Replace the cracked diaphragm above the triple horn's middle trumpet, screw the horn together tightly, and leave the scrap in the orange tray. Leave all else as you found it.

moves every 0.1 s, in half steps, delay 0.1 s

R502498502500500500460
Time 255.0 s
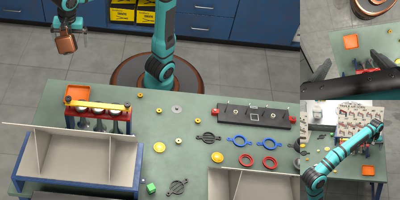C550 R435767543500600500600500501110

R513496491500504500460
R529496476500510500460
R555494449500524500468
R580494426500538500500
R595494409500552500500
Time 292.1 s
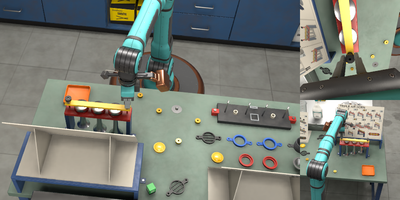C550 R495785484500600500496500600024

R544486578
R555512599500504500500
R562544609500506500500
R560566607500506500500
R553590595500508500500
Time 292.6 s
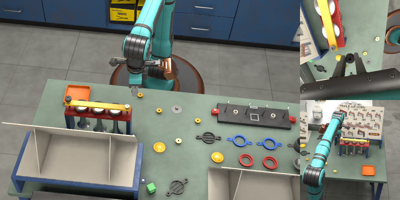C550 R503784499500600500498500600024

R546604583
R538616568500508498500
R531624558500508498500
R524630545500508498500
R518634535500506500500
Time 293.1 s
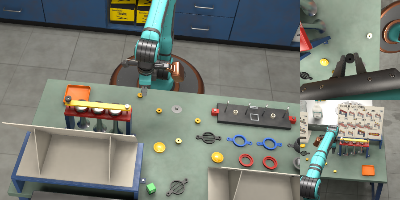C550 R512806516500600500504500600024

R513632525500506500500
R509626519
R505608512
R504584506500502500500
R502552504
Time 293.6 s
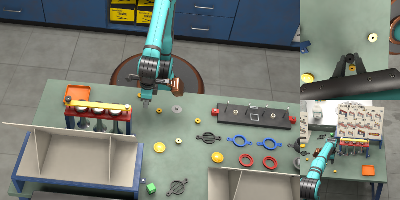C550 R515833521500600500508500600024

R500528502
hold
R500502502498500500513
hold
hold
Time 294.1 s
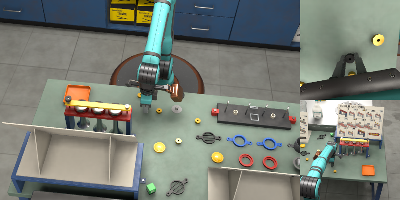C550 R515840521500600500508500600035

hold
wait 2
R500472500
R498446500
R492408498
R484384495
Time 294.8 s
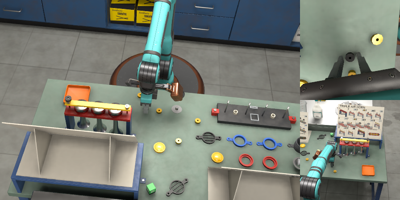C550 R515837521500600500508500600037

R472368491
R463364486502504500500
R447368481502522500500
R435374477500546500500
R423384472500576500500
